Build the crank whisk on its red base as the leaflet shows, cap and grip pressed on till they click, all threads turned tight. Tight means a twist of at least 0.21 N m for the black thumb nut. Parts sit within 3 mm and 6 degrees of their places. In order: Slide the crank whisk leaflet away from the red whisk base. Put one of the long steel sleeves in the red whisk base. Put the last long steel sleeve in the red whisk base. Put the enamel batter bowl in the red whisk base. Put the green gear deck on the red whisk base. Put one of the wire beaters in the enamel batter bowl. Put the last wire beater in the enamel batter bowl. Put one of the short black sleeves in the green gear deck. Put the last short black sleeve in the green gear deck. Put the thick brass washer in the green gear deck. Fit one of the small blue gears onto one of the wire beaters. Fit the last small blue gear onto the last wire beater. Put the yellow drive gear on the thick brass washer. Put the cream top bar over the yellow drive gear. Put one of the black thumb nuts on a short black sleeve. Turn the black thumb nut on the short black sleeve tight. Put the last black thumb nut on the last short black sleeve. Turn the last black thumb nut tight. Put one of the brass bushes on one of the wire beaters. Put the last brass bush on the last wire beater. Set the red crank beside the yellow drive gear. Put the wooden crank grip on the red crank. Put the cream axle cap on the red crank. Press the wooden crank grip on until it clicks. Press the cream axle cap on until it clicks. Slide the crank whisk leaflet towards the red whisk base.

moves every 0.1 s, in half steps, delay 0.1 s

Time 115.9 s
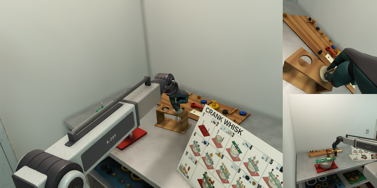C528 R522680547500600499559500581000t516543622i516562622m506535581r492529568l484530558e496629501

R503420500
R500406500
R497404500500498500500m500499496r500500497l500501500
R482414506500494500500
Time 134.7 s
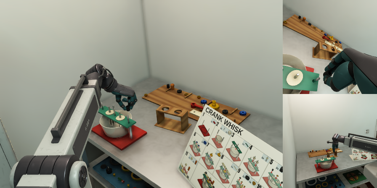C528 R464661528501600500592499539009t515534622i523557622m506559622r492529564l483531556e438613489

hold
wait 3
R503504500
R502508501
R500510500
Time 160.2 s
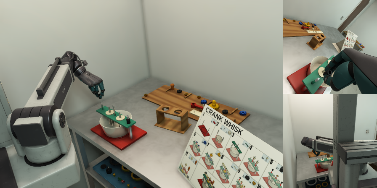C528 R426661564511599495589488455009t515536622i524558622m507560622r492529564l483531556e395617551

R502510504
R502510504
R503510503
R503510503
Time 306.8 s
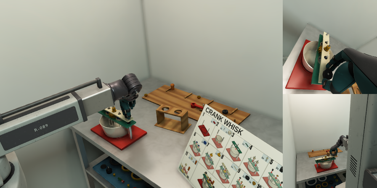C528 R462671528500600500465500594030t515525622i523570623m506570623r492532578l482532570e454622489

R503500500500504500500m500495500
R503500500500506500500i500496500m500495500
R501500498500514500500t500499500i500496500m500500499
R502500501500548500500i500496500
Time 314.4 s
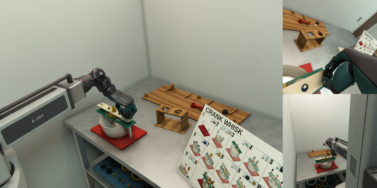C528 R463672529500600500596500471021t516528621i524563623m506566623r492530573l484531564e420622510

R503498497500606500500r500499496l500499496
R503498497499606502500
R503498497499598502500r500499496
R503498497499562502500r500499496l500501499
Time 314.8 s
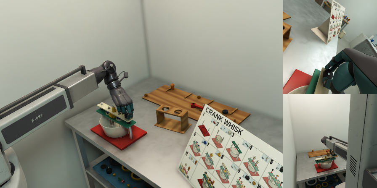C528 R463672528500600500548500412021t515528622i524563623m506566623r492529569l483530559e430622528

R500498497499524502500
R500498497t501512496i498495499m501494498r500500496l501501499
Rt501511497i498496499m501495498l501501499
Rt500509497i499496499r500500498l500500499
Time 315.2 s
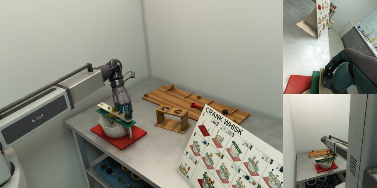C528 R463672528500600500531500405022t515528622i524563623m506566623r492528566l483531557e436622533

Rt500503499i500498499m499498499r500500501l500500501
R501498498500494500500t500499500i501500500m499500500
R501498498502456501500m499501500
R500498500502416501500i500501500
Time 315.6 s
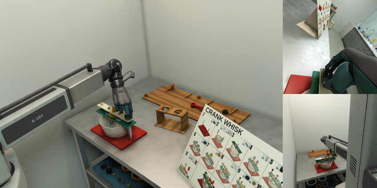C528 R463672528500600500535500406024t515527622i525564623m506567623r492528566l483531558e436622533

R500500500500396500500t500499500i500501500m500501500
R503500500500390500500t500498500i500502500m500502500
R501500498501390498500t499498500i500502500
R501500498501390498500
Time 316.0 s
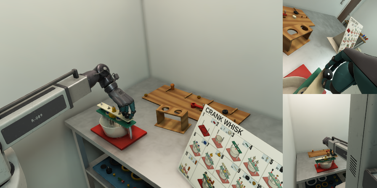C528 R463672529499600499590501456027t515525622i525566623m506569623r492528567l483531558e424622520

R500500500503390500500t499500500i500503500r500500503l500500504
R500500500503390500500t500501500i499503500r500500505l500499505
R501500498503390500500m501500500r499502508l499501508
R501498498503390500500l500501505
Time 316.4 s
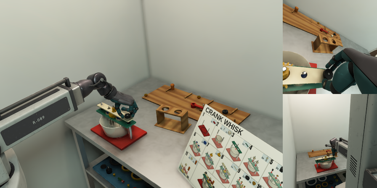C528 R462672529499600499594501534029t515525622i524569623m506569623r492528570l483530561e421622500

R501498498503390500500r499502505l500501504
R501498498504390498500l500501502
R504498498503390500500r500501502l500501502
R504498498503392500500r500501502l500501505
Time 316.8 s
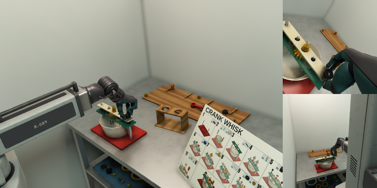C528 R462672528500600499542501591029t515525622i524569623m507569623r491530576l482531566e432622488

R504498498503390503500r500501501l500501504
R504498498503398503500l500501502
R506498499502434501500l500500501
R503500500502474501500l500500501
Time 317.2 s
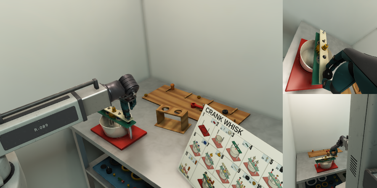C528 R462672528501600500470500595029t515525622i524569623m507569623r491532578l482532569e451622488

hold
hold
R502500501500502500500t500502500m500498500
R502500501500506500500t500505500i500496500m500495500
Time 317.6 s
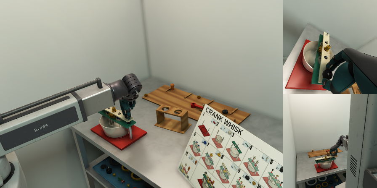C528 R462672528500600500465500594029t515525622i524569623m507569623r491532578l482532570e455622490

R503500500499506502500m500495500
R503500500502512501500t501500500i500496500m500495500
R502500501500546500500t500499500i500496500m500500499
R502502501500584500500t500502499i500499500m500498499
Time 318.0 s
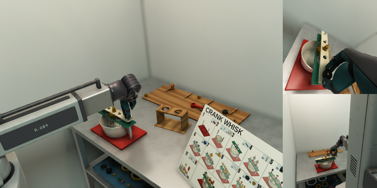C528 R462672528500600500474500597025t515526622i524566623m507566624r491532578l482532570e454622489

R500500500500604500500t501510498i500499500m500497499r500499498l501500500
R503500500501608498500t502516496i499496499m499493498r500499496l501499497
R503500500500608497500t502517495i499494498m499491497l501499496
R503500503500606497500m499490496r500499496l501499496
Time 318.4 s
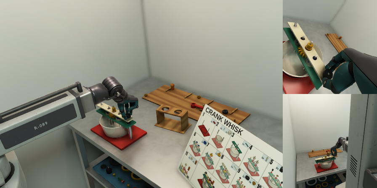C528 R462672528499600500547501589022t515528622i524564623m506566623r491531577l483531568e436622486

R503500503500606497500i499493498m500489496r500499496l502499496
R504500501501608498500i499494499r500499496l502500496
R506498499500608497500t502515495r500499496l501500496
R506498499498608499500r500499496l501500496
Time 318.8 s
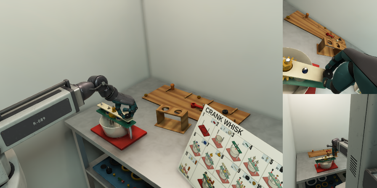C528 R462672529499600501595501530021t514528622i524564622m507565623r491530573l484531563e422622496

R506498499498608499500r500499496l500500497
R504498498498608499500r500499496l500500497
R504498498498608499500i499495499r500499496
R504498498497606500500r500500496l500500498
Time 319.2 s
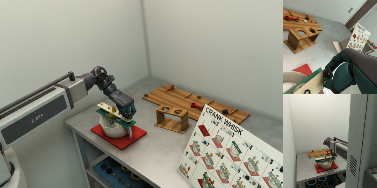C528 R463672529500600501589500454021t514528622i524564623m507565623r492529569l484531559e421622515

R504498498499608502500
R503498500499600502500r500500497
R503498500497564500500
Rm499489496r500500497
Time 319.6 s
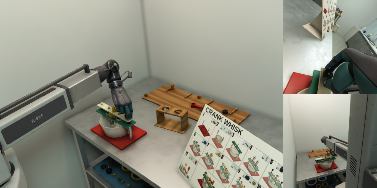C528 R463672528501600501535500406021t514529622i524564623m507566623r492528566l483531557e433622531

R501498498499504502500
Rt502512497i499496499m499490496
Rt501510497i500497499
Rm499491497
hold
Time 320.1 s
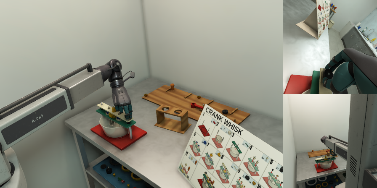C528 R463672528501600500531500405022t514528622i524564623m506566623r492528565l483531556e436622533

R501496498
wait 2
R501498498500502500500t501508498i499498500m500493498
R501496498500496500500t500503499i500499500m500498499r500500499
R501498498502458501500t500499500i500501500m500501500r500499500l501500500
R503498500502416501500r499500500l500500499
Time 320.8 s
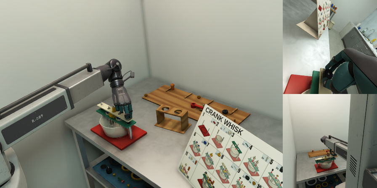C528 R463672528500600500535500406023t514528622i524564623m506566624r492528565l483531556e436622533

R501498498500396500500t500499500i500501500m500501500r500500499l499500500
R501500498500392500500t499499500i500501500m500501500r500501500l500500501
R501500498501392498500t499498500i500502500m500503500l500500501
R503500500501392498500
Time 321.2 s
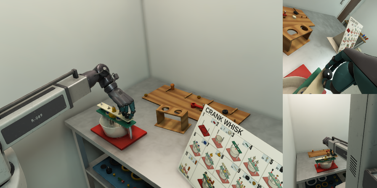C528 R463672529499600500590501456026t514526622i524566623m506568624r492528565l483531556e423622520

R501500498501392498500i500501500
R501500498503390500500r500500499
R501500498503390500500r500500503l500500502
R501500498503392500500t501501500i500501500m500500499l500500509
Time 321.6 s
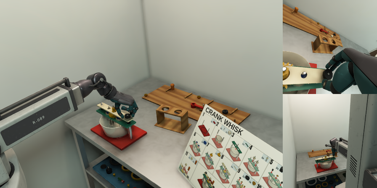C528 R462672529499600499594501534030t514524622i524567623m506570624r492529566l483531556e421622500

R501500498503392500500i500502500r500502509l500500507
R503498497503392500500l500501510
R504498498502392501500r499502506
R504500498502392501500l500501503
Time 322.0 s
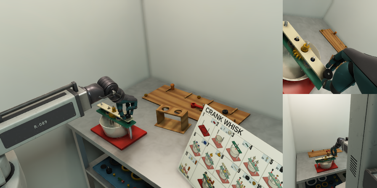C528 R462672528500600499543501590030t515525622i524569623m506570623r492530574l483531565e432622487

R503500500503390503500r499501503l500501502
R503500500503398503500l500501502
R504498498500436503500r500500501
R504500498500476503500l500501502
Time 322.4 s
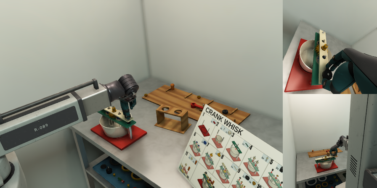C528 R462672528501600500470500596030t515525622i524569623m506570623r491532578l482532568e451622488

R501500498l500501502
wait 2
Rl500500501
R503502500
hold
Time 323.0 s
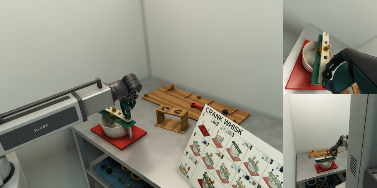C528 R462671528500600500466500594030t515525622i524569623m506570623r491531578l482532570e454622489

hold
hold
R500500500500502500500t500504500i500498500m500497500
R500500500500504500500t500506500i500497500m500496500
R502500501500504500500i500497500m500496500
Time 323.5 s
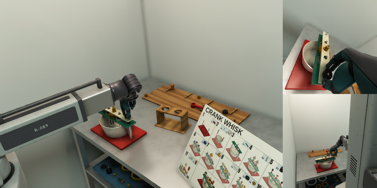C528 R462672528500600500467500594028t515526622i524568623m506569623r491531578l482532570e454622489

R502500501500512500500t500500499i500496500m500496500
R502502501500548500500m500495500
R502502501500584500500i500496500m501500500
R500500500500602500500t501504499i499500500m500499499
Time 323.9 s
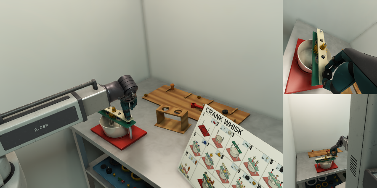C528 R462672529500600500491500600025t514525622i524565623m506565623r491531578l482532570e450622488

R503500500500606500500t502511498i499498500m500497499r500499497l501500499
R503500500498608499500t503517496i499496499m499493498r500499496l501499496
R503500500500606497500t502516495i499494498m500492497l502499496
R504500501500606497500t502516496i499492498m500490497r500499496l502499496
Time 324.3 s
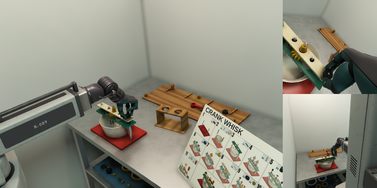C528 R462672528499600499563502577022t515528622i524564623m506566623r491531576l482532568e432622488

R504500501500606497500r500499496l502500496
R504500501500608497500r500499496l501499496
R504500501500608497500t502515495m499490496r500499496l501499496
R506500499498608499500r500499496l500499496
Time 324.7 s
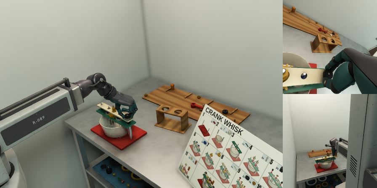C528 R462672529499600501599501511021t514529622i524563623m507566623r491530572l484531563e420622500

R504500498498608499500
R504500498498606499500t503516495r500499496l500500498
R504498498499606502500r500499496l501501498
R504498498499608502500
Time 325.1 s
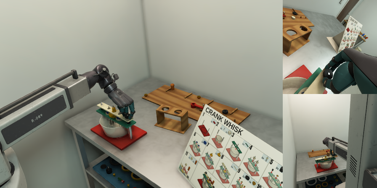C528 R463672529500600501578500438021t514529622i524563623m506566623r492528569l483530559e423622519

R504498498497600500500t503515495r500500496
R503498500497564500500
R503498500499526502500
hold
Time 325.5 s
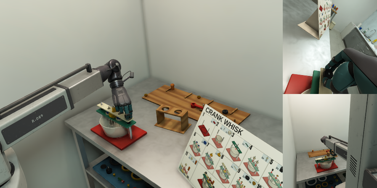C528 R463672528501600500532500405021t514529622i524563623m506566623r492528566l484531557e435622533

hold
Rt502509497i499496499m500493497l501500500
R501498498500494500500t501503499i500499499m500498499r500500499l499500500
R501498498500458500500t500499500i500501500m500501500r500500501l500500501
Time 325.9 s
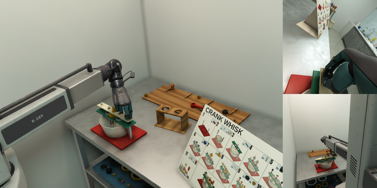C528 R463672528501600500532500405021t514528622i524564623m506566623r492528566l484531557e436622533

R503500500500418500500r500500501l500500501
R503500500500396500500t499499500m500501500r500500501l501500500
R501500498500392500500t499499500i500501500m500501500r500500499
R500500497500392500500t499497500i500503500m500503500
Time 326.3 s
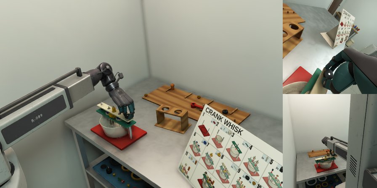C528 R463672529500600500580500439025t515526622i524565623m506568623r492528567l484531557e426622524

R501500498500392500500m500503500
R501500498501390498500r500501500l500500501
R501500498503392500500t500500499i500502500m500501500r500500503l499500505
R500500497503392500500t500501500m500499500l500499507
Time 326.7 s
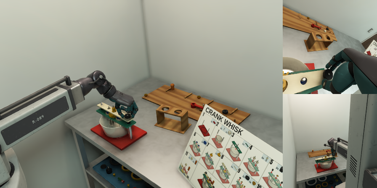C528 R463672529499600499599501515030t515524622i524568623m506571623r492528567l484531557e420622505

R501500498503392500500r499502506l499501509
R501500498503392500500r499502506l499500505
R501500498502392501500l500501504
R503500497502392501500r500501503l500501502
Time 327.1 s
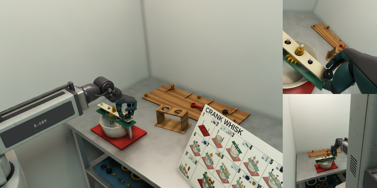C528 R462672529500600499559501581030t515525622i524569623m506570623r491530574l482531565e428622489

R504500498503390503500r500501503l500501502
R504500498503392503500r500501503l500501502
R504498498500398503500l500501505
R504498498500436503500
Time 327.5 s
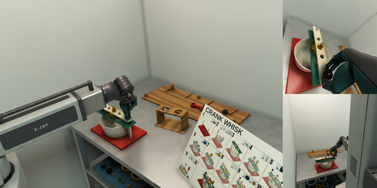C528 R462672528501600500485501599030t515525622i524569623m506570623r491531577l482532567e447622487

R503500500500474503500
Rl500500501
hold
Rt500502500i500499500m500497500
R500500500502504501500t500506500i500496500m500494500
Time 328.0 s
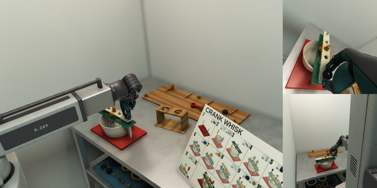C528 R462672528500600500465501594030t515525622i524569623m506570623r491532579l482532570e455622490

R500498500502506501500m500494500
R501498498500506503500t500501499i500496500m500494499
R503500500499512502500t501500499i500496500m500499499
R502502501500546500500i500496500
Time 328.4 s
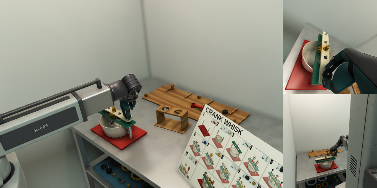C528 R462672528499600500468500595024t514526623i524566623m506566624r491532579l482532570e454622489

R500500500500584500500t501505499i499500500m500496499
R501500498500604500500t502512497i499498499m500494498r500499497l500500499
R503500500500606497500t502518495i499496498m500491497r500499496l501499496
R503500500500608497500i499493498m499490496l502499496
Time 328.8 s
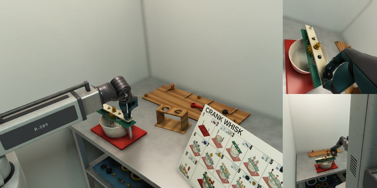C528 R462672528498600500519501598023t514527622i524564623m506566623r491531579l482532570e441622486

R503500500501608498500r500499496l502500496
R504500501501606498500m499489496r500499496l502500496
R504500501500608497500r500499496l501499496
R504498498498608499500r500499496l501499496
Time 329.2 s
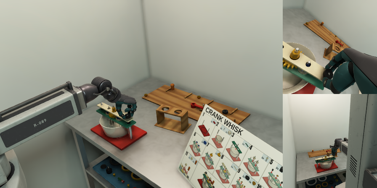C528 R462672529499600501583501556021t515528622i524563623m506565623r491530574l484531565e424622492

R504498498498608499500r500499496l500499496
R504498498498608499500
R504498498498608499500t501514496r500499496l500500498
R504498498497608500500r500499496l500501498
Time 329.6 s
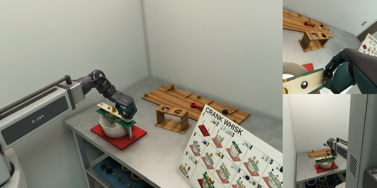C528 R463672529500600502598501481021t515528622i524563623m506565623r491529570l484530560e420622509

R503498497497608500500
R503498497497608500500r500500496
R501498498499600502500
R501498498499562502500
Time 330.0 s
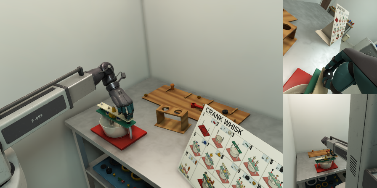C528 R463672528501600501555500417021t515528622i524563623m506565623r492528567l483531557e429622528

R501498498499522502500
Rt500512496i499495499m500490496r500500497
R501498498499500502500t500509497i499497499m500491496
Rt500510497i499496499
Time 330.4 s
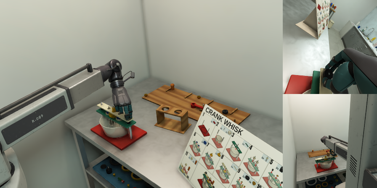C528 R463672528501600500530500405021t514528622i524563623m506565623r492528566l483531557e436622533

Rt500509498i500497500m500493498
Rt500503499i500499500m500498499r500500499l500500501
R500498500500494500500t501500500i500501500m500501500r500500501l500500501
R500498500500458500500t500499500l500500501
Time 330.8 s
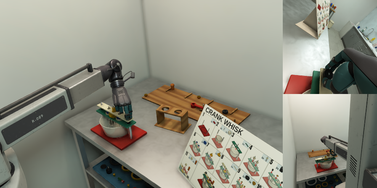C528 R463672528501600500530499405022t514528622i524564623m506566623r492528565l483531557e436622533

R501500498502418501500m500501500l501500500
R501500498500396500500t499499500i500501500r500500499
R503500500501390498500t499498500i500502500m500502500r500500499
R503500500501390498500m500502500
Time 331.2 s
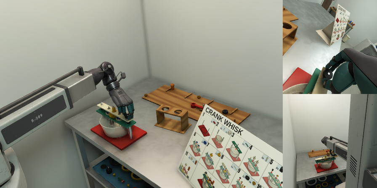C528 R463672528500600500572500431026t515526622i524566623m506568624r492528566l483531557e426622524

R501500498501390498500r499500500l500500501
R501500498501392498500i500501500m500502500r500500503l499500504
R501500498501392498500t501500500i500501500r500502505l499500505
R501500498503390500500t501501500i500501500m500500499r500501506l500499507
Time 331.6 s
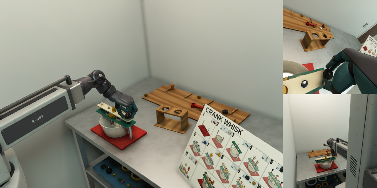C528 R463672529500600500600500504029t514524622i524568623m506570624r492528567l483531557e420622505

R501498498503390500500i500501500l500500505
R503498497503392500500r500501503l500500506
R504498498503392500500r500501503
R504500498502390501500r500501503l500500504
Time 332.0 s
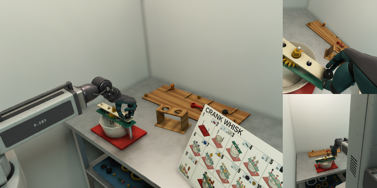C528 R462672529500600499567501574029t515525622i524569623m506570623r492529573l483531564e428622489

R504500498502390501500r500501503l500501502
R503500500502390501500r500501503l500501502
R504498498503398503500l500501502
R504498498502436504500l500501503
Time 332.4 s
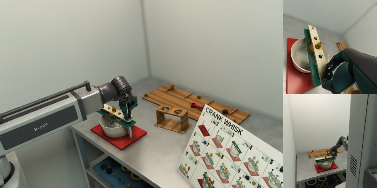C528 R462672529501600499494501600029t515525622i524569623m506570623r492531577l482531568e447622487

R503500500500476503500
hold
R501500498
Ri500498500m500499500
